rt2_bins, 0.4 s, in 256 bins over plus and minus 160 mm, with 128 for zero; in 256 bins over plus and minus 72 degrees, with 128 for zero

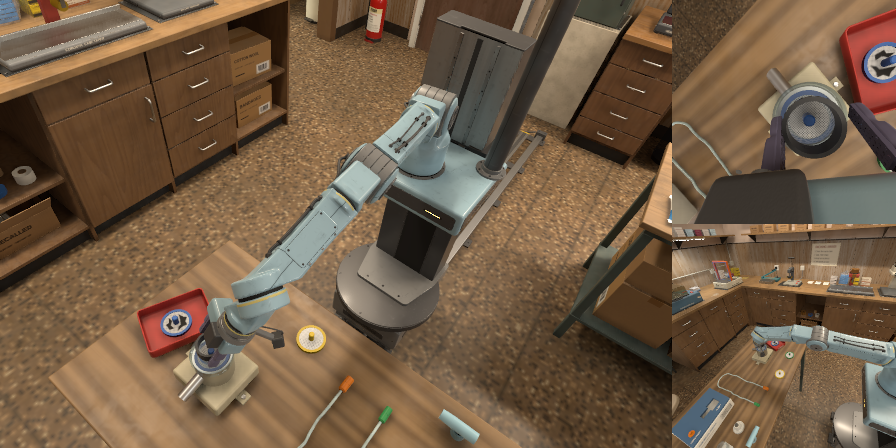R 866 25 927, 44 -24 -87, -48 -88 0, 64. Base. Camera 1064 380 1706, -58 -37 -72, -61 79 9

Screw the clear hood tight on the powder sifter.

0 125 132 128 128 128 146 27 128 128 128
